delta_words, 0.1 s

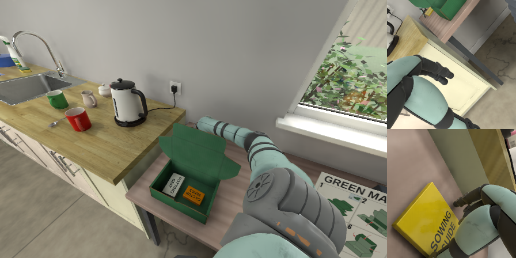R 20 595 662, 11 96 26, -90 -1 43, 61, tips 12 -10 103, 13 89 104, 5 37 62. L -448 466 -66, 0 100 0, -49 0 -87, 75, tips 13 4 104, 18 -83 106, 4 -83 105. Base. Head -47 35. Camera 1424, 4 62 78, 100 -6 0

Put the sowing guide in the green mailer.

R right 0 tipaway 0 close 9t501509499i500495501m499500500 L right 0 open 1t500500500i500500500m500500500 B500500500
